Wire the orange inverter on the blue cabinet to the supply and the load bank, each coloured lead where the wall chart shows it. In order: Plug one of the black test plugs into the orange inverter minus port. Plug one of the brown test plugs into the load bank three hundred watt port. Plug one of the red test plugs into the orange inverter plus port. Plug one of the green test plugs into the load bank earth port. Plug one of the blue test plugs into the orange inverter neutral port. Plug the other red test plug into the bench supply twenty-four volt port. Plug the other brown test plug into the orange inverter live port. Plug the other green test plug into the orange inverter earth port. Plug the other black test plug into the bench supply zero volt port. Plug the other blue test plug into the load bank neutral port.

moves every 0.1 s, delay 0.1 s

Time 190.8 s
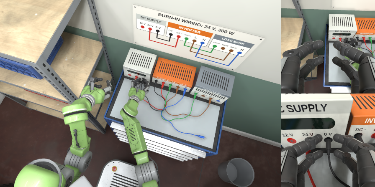C569 R504770370528542586595500469019t518483647i518517646m482519647r482481647e507744242 L458707339524564573595500469018t518517646i518483646m482483646r482517646e430734259

R503470482499500500500
R510464474498501500500
R517459467497501501500
R523457463496501501500
R530455460495500501500e512494474
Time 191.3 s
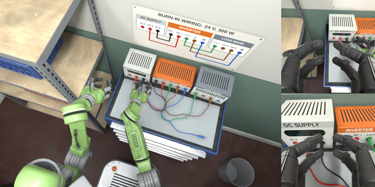C569 R507754359528545585595500468018t518483647i518517647m482517647r482483647e509741234 L458707339524564573595500468018t518517646i518483646m482483646r482517646e430734259

R535455458495500502500
R537456457494501502500
R538455456494501502500
R538456455493501502500
R538456455493500502500
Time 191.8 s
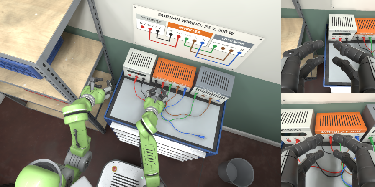C569 R525732337526553581595500469018t518483647i518517647m482517647r482483647e515736220 L458707339524564573595500468018t518517646i518483646m482483646r482517646e430734259

R538456456493500502500
R538456456494501502500
R538455456493501502500
R536458458493501501500
R525472472
